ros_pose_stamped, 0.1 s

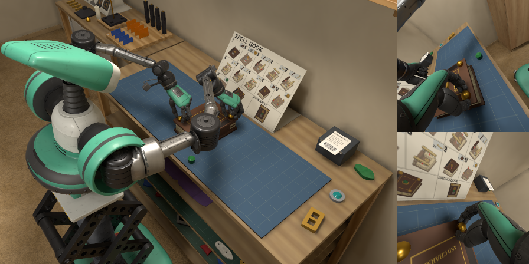R 630 -71 88, -2 -3 -100, 71 -70 0, 22, tips 16 29 124, 24 65 125, 7 68 126, -10 43 56, -22 42 51. L 454 50 90, 3 1 -100, -18 98 0, 24, tips 16 -28 124, 24 -67 125, 7 -67 125, -10 -42 56, -22 -41 51. Base. Camera -193 -859 1081, 46 56 -70, 77 -63 0
right_pose: {position: {x: 0.6302, y: -0.0707, z: 0.0883}, orientation: {x: 0.923, y: 0.384, z: -0.016, w: 0.009}}
right_gripper: {position: 0.0218}
right_thumb: {thumb_x: 0.0159, thumb_y: 0.0294, thumb_z: 0.1237}
right_index: {index_x: 0.0237, index_y: 0.0647, index_z: 0.1249}
right_middle: {middle_x: 0.0067, middle_y: 0.0677, middle_z: 0.1256}
right_ring: {ring_x: -0.0100, ring_y: 0.0432, ring_z: 0.0559}
right_little: {little_x: -0.0218, little_y: 0.0421, little_z: 0.0507}
left_pose: {position: {x: 0.4536, y: 0.0502, z: 0.0905}, orientation: {x: -0.088, y: 0.996, z: 0.003, w: 0.014}}
left_gripper: {position: 0.0242}
left_thumb: {thumb_x: 0.0155, thumb_y: -0.0277, thumb_z: 0.1238}
left_index: {index_x: 0.0237, index_y: -0.0667, index_z: 0.1253}
left_middle: {middle_x: 0.0066, middle_y: -0.0670, middle_z: 0.1250}
left_ring: {ring_x: -0.0097, ring_y: -0.0416, ring_z: 0.0562}
left_little: {little_x: -0.0217, little_y: -0.0414, little_z: 0.0507}
base: {forward: 0.0000, left: 0.0000, turn_left: 0.000}

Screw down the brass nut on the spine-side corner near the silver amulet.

right_pose: {position: {x: 0.6299, y: -0.0720, z: 0.0875}, orientation: {x: 0.849, y: 0.528, z: -0.015, w: 0.009}}
right_gripper: {position: 0.0221}
right_thumb: {thumb_x: 0.0156, thumb_y: 0.0293, thumb_z: 0.1238}
right_index: {index_x: 0.0236, index_y: 0.0640, index_z: 0.1248}
right_middle: {middle_x: 0.0066, middle_y: 0.0671, middle_z: 0.1254}
right_ring: {ring_x: -0.0101, ring_y: 0.0434, ring_z: 0.0558}
right_little: {little_x: -0.0213, little_y: 0.0417, little_z: 0.0510}
left_pose: {position: {x: 0.4536, y: 0.0498, z: 0.0902}, orientation: {x: -0.250, y: 0.968, z: 0.006, w: 0.014}}
left_gripper: {position: 0.0245}
left_thumb: {thumb_x: 0.0157, thumb_y: -0.0282, thumb_z: 0.1235}
left_index: {index_x: 0.0237, index_y: -0.0669, index_z: 0.1253}
left_middle: {middle_x: 0.0067, middle_y: -0.0672, middle_z: 0.1250}
left_ring: {ring_x: -0.0101, ring_y: -0.0422, ring_z: 0.0558}
left_little: {little_x: -0.0211, little_y: -0.0406, little_z: 0.0515}
